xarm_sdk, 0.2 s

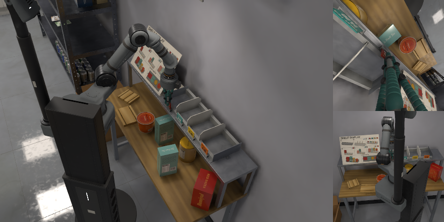R 370 -332 299, 1 1 -100, -68 73 0, 7. Base. Camera -974 -605 1512, 72 15 -68, 24 -97 4
arm.set_servo_cartesian([370.4, -331.9, 298.6, -180.0, 0.5, -137.1])
arm.set_gripper_position(46)
base.move(0.0, 0.0, 0.0)

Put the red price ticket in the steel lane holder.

arm.set_servo_cartesian([370.0, -332.3, 290.6, -179.9, 0.5, -137.1])
arm.set_gripper_position(1)
